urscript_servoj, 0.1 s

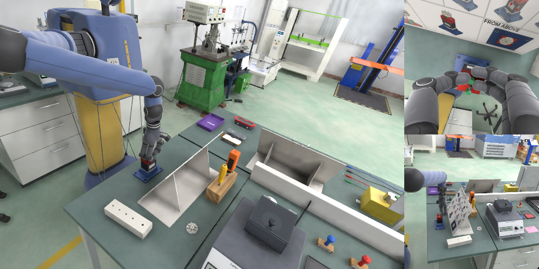R joints 110 43 -119 119 -70 5 -118, 663 -228 122, 1 1 -100, 20 -98 -1, 2, tips 0 -14 158, 15 8 159, -15 13 160. Torso joints 703. Base. Camera 1223 -786 826, -40 72 -57, 81 57 15
servoj([1.9249, 0.7514, -2.0698, 2.0803, -1.2184, 0.0940, -2.0600])
rq_move(252)
set_thumb([0.000, -0.014, 0.158])
set_index([0.015, 0.008, 0.159])
set_middle([-0.015, 0.013, 0.160])
set_torso([0.703])
set_base([0.000, 0.000, 0.0000])

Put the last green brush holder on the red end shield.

servoj([1.9224, 0.7518, -2.0713, 2.0807, -1.2170, 0.0913, -2.0605])
rq_move(255)
set_thumb([0.000, -0.012, 0.157])
set_middle([-0.015, 0.011, 0.160])
set_base([0.000, 0.000, 0.0002])
